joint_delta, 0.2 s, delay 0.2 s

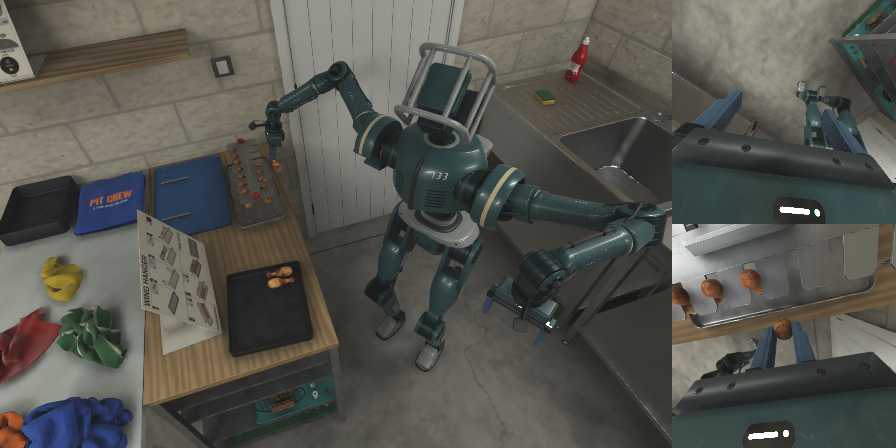R joints 56 125 -91 86 -62 52 -19, 133 -718 981, 19 -9 -98, -48 -88 -1, 23. L joints -1 111 16 109 115 -96 24, 351 411 1171, 0 0 -100, 0 -100 0, 110. Torso joints 448. Base. Camera 910 445 1998, -47 -49 -73, -68 74 -6

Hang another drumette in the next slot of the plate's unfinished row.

R512465496416520527451499 L500500500500499500500500 B500500500
